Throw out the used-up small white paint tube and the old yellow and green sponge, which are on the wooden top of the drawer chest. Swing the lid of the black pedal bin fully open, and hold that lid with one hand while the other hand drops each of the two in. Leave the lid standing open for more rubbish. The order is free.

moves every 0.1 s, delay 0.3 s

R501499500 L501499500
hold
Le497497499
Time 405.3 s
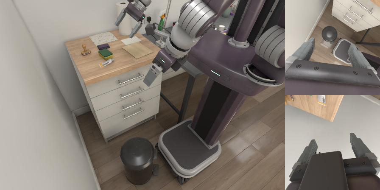C545 R472589454437573472571540442094e537488451 L506587355466590528564501577094e577489349

R501499499
hold
R501501500501499500500 L501504500499501500468
R499503502503497500500 L500512501498505500500
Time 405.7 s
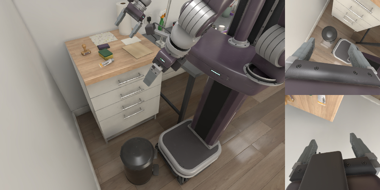C545 R472589454437573472571540442094e537488451 L506586355466590528564501577094e576489349

R496506504506495499500 L499524502496509499500
R492508506509492499500 L497535503494512498500
R491510507511490498500 L496542504493515498500
R490512509512490498500 L497545504492516498500
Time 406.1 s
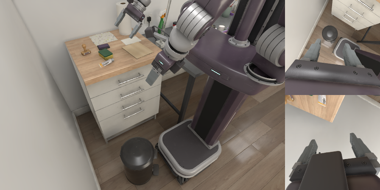C545 R471590455438574473573541446094e536488452 L506591356467591527568502574062e574489349

R490512509512490498500 L497546504492516498500
R491511509512490498500 L497546504492516498500
R492511509512490499500 L497545504492516498500
R491511508513489499500 L497545504492516498500
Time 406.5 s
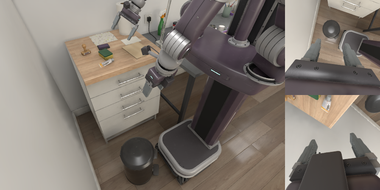C545 R467595459445580477582546465094e531490454 L504610358476594523582507556062e560498349

R491511509513489498500 L498545503492516498500
R491510509512490498500 L500546503492516498500
R491510509512490499500 L502546503492516498500
R491511509512489499500 L504545503492517498500
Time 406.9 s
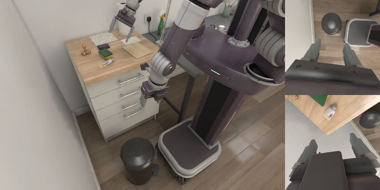C545 R462601463451586484587547488094e524493455 L502630360485598516594509533062e546512352

R491510509512490498500 L506543503493516499500
R492509508511491499500 L508539503493514500500
R493508507510492499500 L508535502494512500500
R493508508510491499500 L509533502496509506500
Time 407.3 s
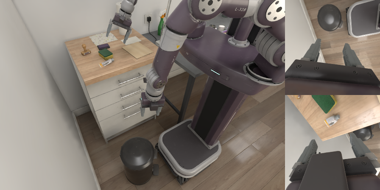C545 R458606468456590492589544511094e518497456 L502651361491599507599508508062e535528356

R492509508511491499500 L508531504500506513500
R491509509511490499500 L509530505503505516500
R490509509512490498500e493505501 L510529505504504518500e483533497
R490510509512490498500 L512529503503504518500
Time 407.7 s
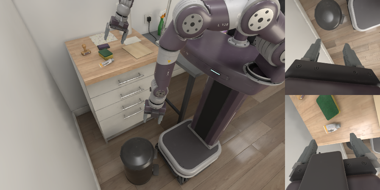C545 R454611471459591501587539530094e513500456 L505667362487599501599513491062e530541360

R489511509512490499500 L515529503503504518500
R490511510512489499500 L515527503503504519500
R491510510513489498500 L517526503503504519500
R491510509513490498500 L519526503503505519500
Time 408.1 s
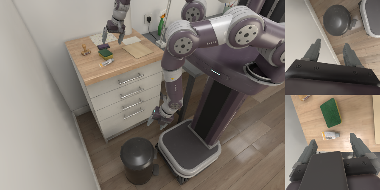C545 R449616476462592511582529549094e507504457 L510681364463593509591538485062e526556360

R490510509512490498500 L519525503503504519500
R490509509512490498500 L520523503503504518500
R491508509512490498500 L520522503503504517500
R492506507509492499500 L518518502502503515500
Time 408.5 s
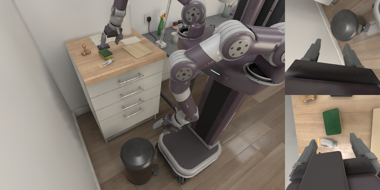C545 R444621481462590521574515566094e499508457 L517693366440579517577562482062e529579357

R494504505507494500500 L513513501502502512500
R498502503504497500500 L508507501501501507500
L504502500
hold
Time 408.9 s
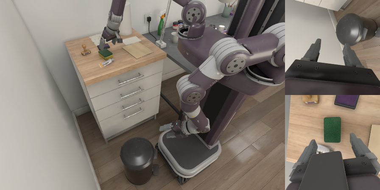C545 R440625484462588529565503576094e494514457 L524701367427564523561577482062e540602352

R501499499
hold
hold
hold
hold
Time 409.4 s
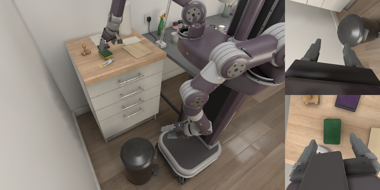C545 R440625485461587531563500578094e494515457 L526703367423559525556581482062e544607351

R503498500 L501499499
R503497500
hold
hold
R501501500
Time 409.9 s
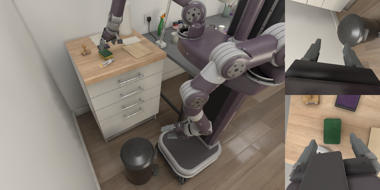C545 R440625485461587531563500578094e494515457 L526703367423559525556581482062e544606350

R497510501501499500500
R493519503
R490526506
R489528507
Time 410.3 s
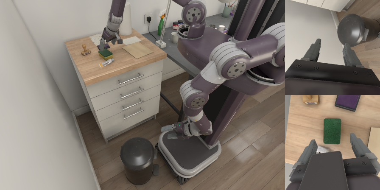C545 R440626485461587531563500578094e494515457 L526703367423559525556581482062e544606350

R491523506
R494515505
R496511503
R496510503
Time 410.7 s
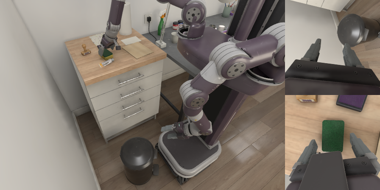C545 R435638488462587531562499578094e488525459 L526703367423559525556581482062e544606350

R498506502
hold
hold
hold
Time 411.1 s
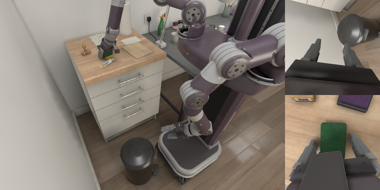C545 R433643490461587531562499578094e486532461 L526703367423559525556581482062e544606350

hold
R501499499500500500460
R501500500500500500460
R501500500500500501460
R502500500500500501490
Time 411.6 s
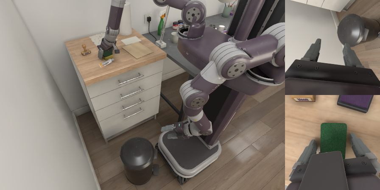C545 R432643490461587532562499578094e485533461 L526703367423559525556581482062e544606350

R502501500500500500490
hold
hold
R502498499
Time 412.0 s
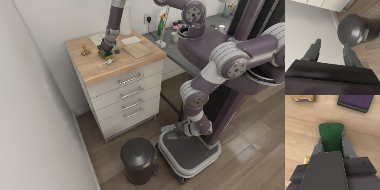C545 R432644490461586532562500578049e485533461 L526703367423559525556581482062e544606350

R502489499
R502478498
R506466492497499499500
R513461484495498497500
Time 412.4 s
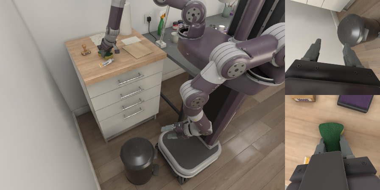C545 R432643490461586532562500578040e485533461 L526703367423559525556581482062e544606350

R524469474492497496500
R532480469491497496500
R530490474492498497500
R524497481494499498500
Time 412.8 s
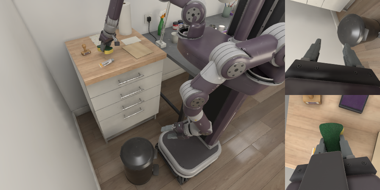C545 R435629485462589526561503579040e490521459 L526703367423559525556581482062e544606350

R521500485495499498500e508494498
R521500485495498499500e507495499
R521500485495498499500e507494498
R521499484495498498500e507494498
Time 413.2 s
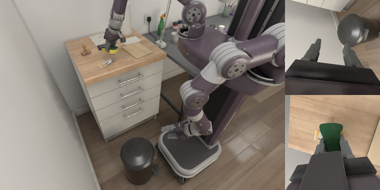C545 R445625475465592517559508580040e496511456 L526703367423559525556581482062e544606350

R521499484495499497500e505494498
R520499484494499498500
R521501483495498498500
R528503478493498497500
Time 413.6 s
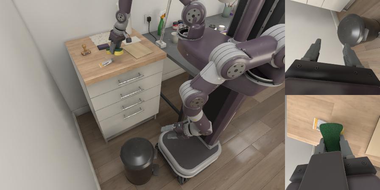C545 R454625468467594509557512581040e500509455 L526703367423559525556581482062e543607350

R537504471491497497500
R543506467490497496500
R545509466490497496500
R544512467489496496500
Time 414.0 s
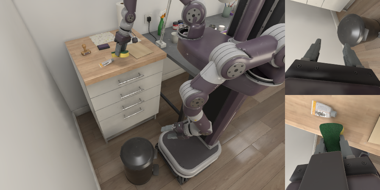C545 R464626459470595499556518581040e501506454 L526703367423559525556581482062e544607350

R543514468489496495500
R542517469489497495500
R541519469489497496500
R541522470490497496500
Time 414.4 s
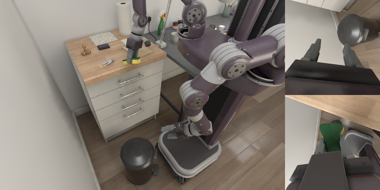C545 R482631444476596483552528581040e501506453 L526703367423559525556581482062e544607350

R540524471490496496500
R539527472489496496500
R538529473489497496500
R535530475490497496500
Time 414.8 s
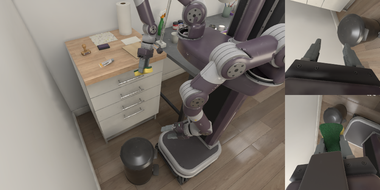C545 R499640430483593468551537578040e493517453 L526703367423559525556581482062e544607350

R533529477491497497500
R528524481493497498500
R521518486495498498500e518521494 Le501500500
R512510492497499499500
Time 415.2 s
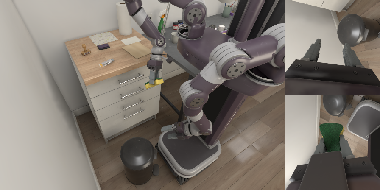C545 R514653417490587452550546574040e484541453 L526703367423559525556581482062e543607350

R507503497
hold
hold
hold
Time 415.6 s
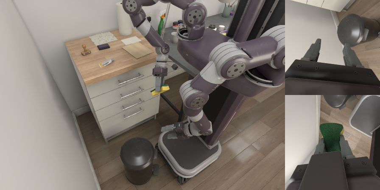C545 R521659412493584446549550571040e488554451 L526703367423559525556581482062e544607350

hold
hold
R501500500
hold
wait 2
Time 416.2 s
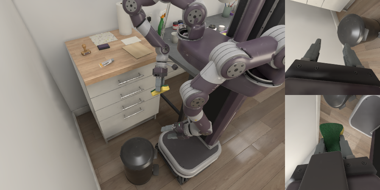C545 R521659412493584446549550572040e488554451 L526703367423559525556581482062e544606350

R501501500 L501501500
R501504500 L501505500
R501509500e500510502 L501509500e497512497
R500514500e500514502 L501514500e496517497
R501517500e500518501 L501518500e498519498
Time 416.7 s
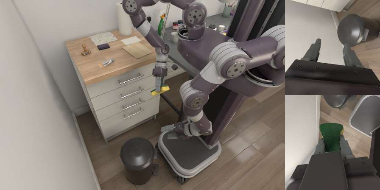C545 R521660412493584446549550572040e487555451 L526704367423559525556581482062e544607350

R501520500500500500500e500521501 L500521500e500522499
R501525500e500526501 L501525500e501525499
R501528500e500529500 L501528500e503527499
R501526499e500527500 L501526500e502526499
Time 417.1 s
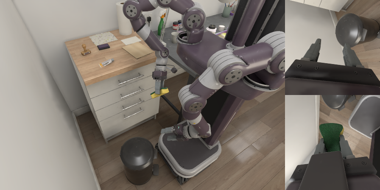C545 R521666412493584446549550572040e487561451 L526710367423559525556581482062e543613350

R501522499e500523500 L501521500e500522499
R501520500500500500500e500521501 L501520500e500521499
R501520500e500521501 L500520500e500521499
R501520500e500521500 L501521500e500522499
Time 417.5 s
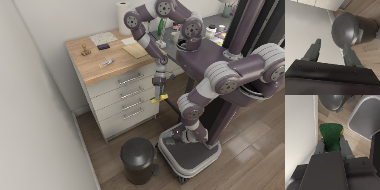C545 R521678412493584446549550571040e487573451 L526722367423559525556581482062e544625350

R501521500e500521500 L501521500e500522499
R501521500e500522500 L501521500e500522499
R501519500e500520500 L500519500e499520499
R501519500e500520500 L500519500e500520499
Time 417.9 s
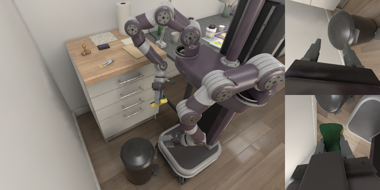C545 R521688412493584446549550571040e487582451 L526731367423559525556581482062e544635350

R501519500e500519500 L500519500e500520499
R501519500e500520500 L501520500e500521499
R501519500e500520500 L501519500e500521499
R501519500e500520500 L501519500e500520499
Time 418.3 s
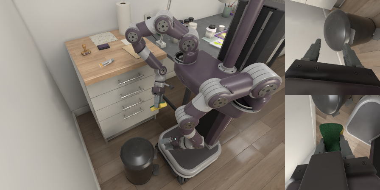C545 R521697412493584446549550571040e487592451 L526741367423559525556581482062e544644350

R501520500e500521500 L501520500e501521499
R501521499e500521500 L501520500e501521499
R501519499e500520499 L500519500e500520499
R501518500e500519500 L500519500e500520499
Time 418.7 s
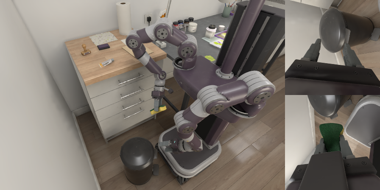C545 R521706412493584446549550571040e487601451 L526750367423559525556581482062e544653350

R500519500e500519501 L501519500e500520499
R500518500e500519500 L501518500e500519499
R501515500e500516500 L500515500e499516499
R501511500e501512500 L500511500e497513498
